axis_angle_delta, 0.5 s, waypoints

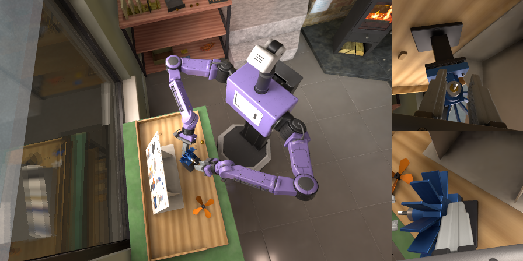R 526 -76 143, 60 38 -70, 32 -92 -23, 0. L 515 38 145, 36 -65 -67, 92 10 39, 30. Base. Camera 633 308 1314, -19 -35 -92, -76 64 -9

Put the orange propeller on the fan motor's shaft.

right position: 0.0 0.1 0.0; rotation: -0.56 0.63 -0.54 0.9
left position: 4.3 8.2 -1.0; rotation: 0.90 -0.15 -0.41 36.6; gripper: 4.6
base: 0.0 0.0 0.0
